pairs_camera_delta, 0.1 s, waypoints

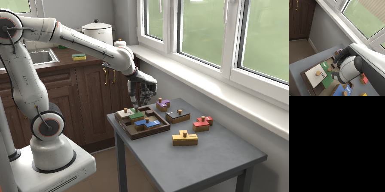R -21 33 1232, 2 91 42, 61 -34 71, 35, tips 21 38 177, 34 95 178, 9 95 178, -14 57 90, -31 56 84. Camera 616, -3 -92 -40

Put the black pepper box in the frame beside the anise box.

position x=+75 y=-6 z=-11 rotation rx=-0.5 ry=+6.5 rz=+2.8 grip=+1 thumb thumb_x=+0 thumb_y=+0 thumb_z=+0 index index_x=+0 index_y=+0 index_z=+0 middle middle_x=+0 middle_y=+0 middle_z=+0 ring ring_x=+0 ring_y=+0 ring_z=+4 little little_x=+1 little_y=+0 little_z=+1
